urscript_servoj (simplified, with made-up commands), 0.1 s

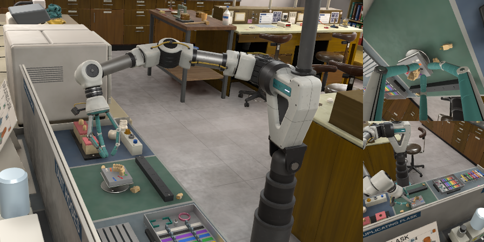R joints 103 24 -119 47 -39 80 -23, 692 -78 92, -15 43 -89, -83 -55 -13, 23, tips 0 -18 200, 16 9 200, -16 9 200. Torso joints 315. Base. Camera 926 1221 784, -33 -86 -39, -94 33 8
servoj([1.7925, 0.4261, -2.0760, 0.8122, -0.6789, 1.3953, -0.4014])
rq_move(221)
set_thumb([0.000, -0.018, 0.200])
set_index([0.016, 0.009, 0.200])
set_middle([-0.016, 0.009, 0.200])
set_torso([0.315])
set_base([0.000, 0.000, 0.0000])

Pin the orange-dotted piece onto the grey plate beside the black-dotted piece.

servoj([1.7599, 0.6141, -1.9607, 0.9999, -0.7473, 1.2526, -0.8320])
set_base([0.000, 0.000, -0.0003])
